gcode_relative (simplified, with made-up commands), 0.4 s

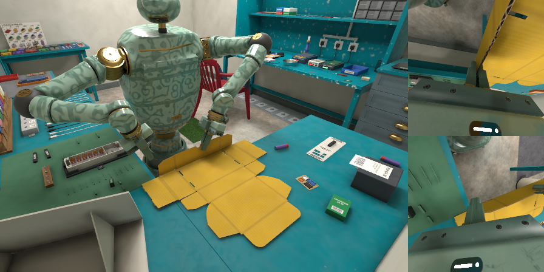R 379 -252 71, 0 34 -94, 2 94 34, 0. L 427 -38 50, 4 -50 -86, 100 -2 5, 3. Base. Camera 1037 -489 578, -68 51 -53, 60 80 -1

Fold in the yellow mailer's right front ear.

T1 G91 G1 X5.9 Y5.2 Z-4.8 A0.0 B0.0 C0.0 S0.5
T2 G91 G1 X0.2 Y0.3 Z0.0 A0.0 B0.0 C0.0 S0.0
